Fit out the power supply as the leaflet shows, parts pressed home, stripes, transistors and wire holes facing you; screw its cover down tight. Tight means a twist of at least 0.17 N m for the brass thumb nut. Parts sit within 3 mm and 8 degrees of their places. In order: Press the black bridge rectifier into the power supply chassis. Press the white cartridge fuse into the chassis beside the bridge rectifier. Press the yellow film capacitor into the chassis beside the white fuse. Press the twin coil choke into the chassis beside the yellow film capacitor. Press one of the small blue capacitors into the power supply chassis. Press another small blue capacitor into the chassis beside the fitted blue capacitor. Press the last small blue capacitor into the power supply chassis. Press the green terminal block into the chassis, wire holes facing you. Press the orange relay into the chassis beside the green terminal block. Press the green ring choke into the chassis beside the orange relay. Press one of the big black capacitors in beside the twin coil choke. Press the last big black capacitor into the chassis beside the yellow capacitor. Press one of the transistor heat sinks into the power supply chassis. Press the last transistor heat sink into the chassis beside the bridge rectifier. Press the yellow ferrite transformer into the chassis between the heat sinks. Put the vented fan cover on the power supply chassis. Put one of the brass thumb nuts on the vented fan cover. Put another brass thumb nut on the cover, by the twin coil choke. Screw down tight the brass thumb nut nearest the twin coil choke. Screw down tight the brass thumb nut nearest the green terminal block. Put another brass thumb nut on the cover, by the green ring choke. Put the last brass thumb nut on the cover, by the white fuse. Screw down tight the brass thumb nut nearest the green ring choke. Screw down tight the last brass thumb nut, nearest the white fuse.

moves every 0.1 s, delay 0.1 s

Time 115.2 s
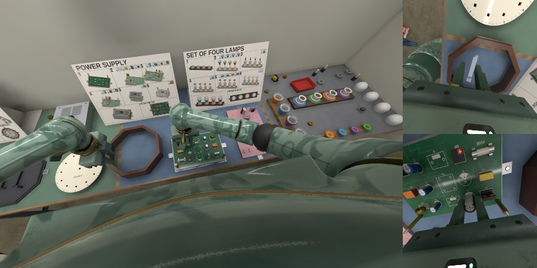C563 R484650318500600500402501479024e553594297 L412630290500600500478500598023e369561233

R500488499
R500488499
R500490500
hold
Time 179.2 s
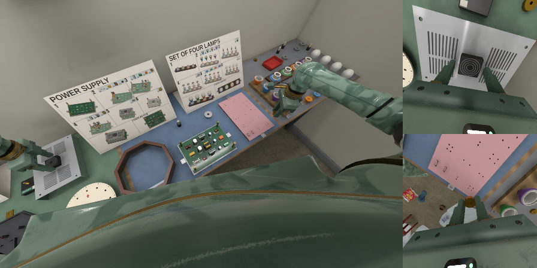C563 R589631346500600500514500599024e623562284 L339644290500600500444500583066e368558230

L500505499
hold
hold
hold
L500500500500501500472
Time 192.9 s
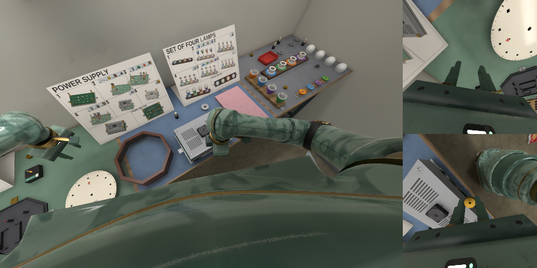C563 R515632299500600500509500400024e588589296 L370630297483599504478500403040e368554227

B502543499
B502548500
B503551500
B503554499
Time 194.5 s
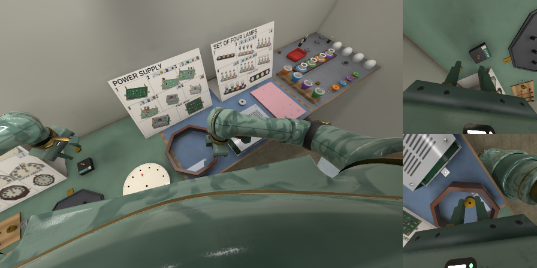C563 R515632299500600500509500400024e586589296 L370630297483599504478500403040e366554227

hold
hold
L500500501
L493502504
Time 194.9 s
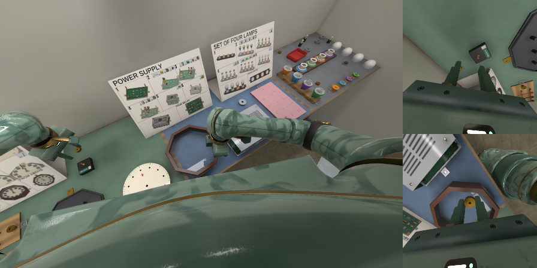C563 R516632299500600500509500400024e587589296 L370630297483599504477500403040e366554227

L484504509
L473508516
L464511522
L458516525
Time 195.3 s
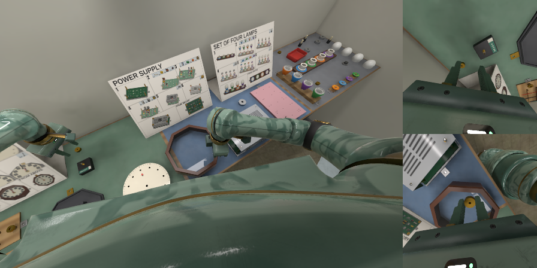C563 R516631299500600500509500400024e587589296 L362633302484599504478500403040e367557230

L459521524
L472528516
L486532507
L496528501
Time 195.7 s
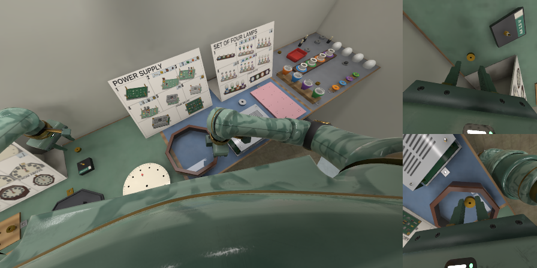C563 R516631299500600500509500400024e587589296 L349643310484599503478500403040e372565241

L499520500
L500510500
hold
hold
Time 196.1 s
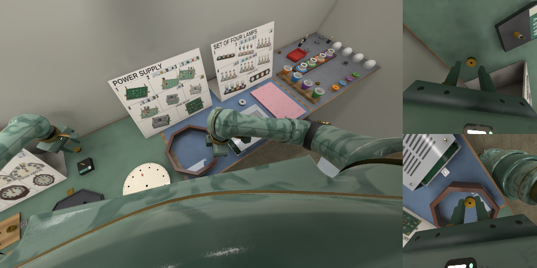C563 R516631299500600500509500400024e587589296 L348650311484599503478500403040e376569244

hold
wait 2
L499503498
L497507497
L497512498
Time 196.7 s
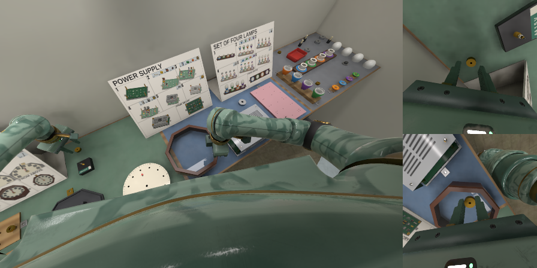C563 R516631299500600500509500400024e587589296 L347651310483599504478500403040e375569244

L498515499
L500513499
L500509499500500501500
hold
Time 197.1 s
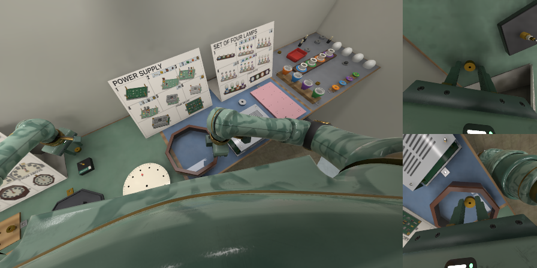C563 R516631299500600500509500400024e587589296 L347657310483599504478500403040e378572245

hold
hold
L500500499500500500472
hold
L500500500
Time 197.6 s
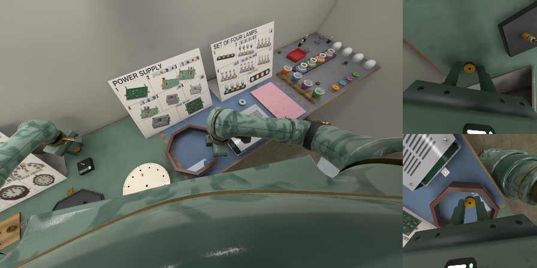C563 R516631299500600500509500400024e587589296 L347657310483598504478500403036e378572246

hold
hold
hold
L500488500
L500474500
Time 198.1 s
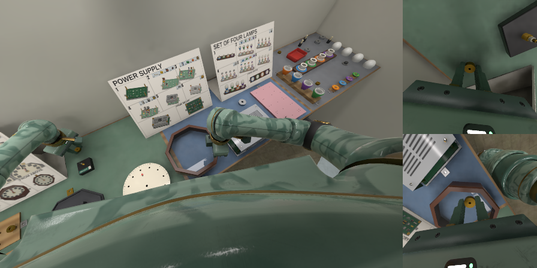C563 R516631299500600500509500400024e587589296 L347658310483598504478500403023e378572246

L500456500
L503445500
L518446501500501499500
L535456504500502499500
